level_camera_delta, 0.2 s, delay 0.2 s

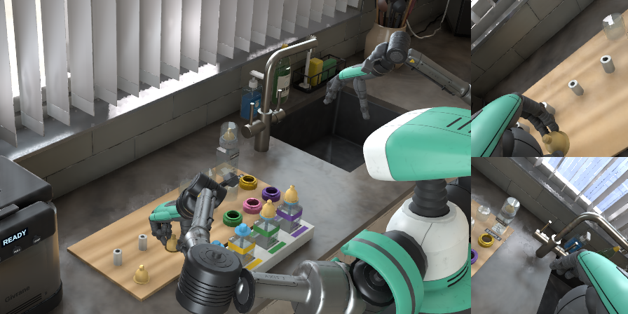R 346 878 1756, 0 100 0, -76 0 65, 96, tips 15 -12 123, 21 106 124, 4 106 125, -13 107 122, -28 104 102. L -69 1058 1387, 0 100 0, 76 0 -65, 22, tips 15 -28 124, 24 -65 125, 7 -64 125, -9 -40 59, -21 -40 53. Base. Camera 1131, 4 51 86, 100 -7 0

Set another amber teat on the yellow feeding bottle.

R500499500500500500500 L577444502500500500485t501487497i499506499m499506498r500499498l500499498 B500500500
